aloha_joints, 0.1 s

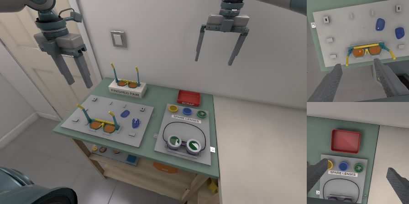R joints 114 10 -101 57 -67 97 -134, 723 -67 266, 0 0 -100, 0 -100 0, 128. L joints -18 117 35 121 119 -88 44, 433 407 242, 0 0 -100, 3 -100 0, 70. Torso joints 663. Base. Camera 134 26 520, 69 21 -69, 30 -96 0
[-0.318, 2.039, 0.603, 2.113, 2.069, -1.540, 0.776, 0.55, 1.982, 0.179, -1.762, 0.989, -1.173, 1.699, -2.345, 1.00, 0.663, 0.000, 0.000, 0.000]

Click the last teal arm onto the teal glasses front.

[-0.323, 2.056, 0.618, 2.108, 2.086, -1.539, 0.784, 0.55, 1.982, 0.178, -1.762, 0.989, -1.172, 1.699, -2.344, 1.00, 0.663, 0.000, 0.000, 0.000]
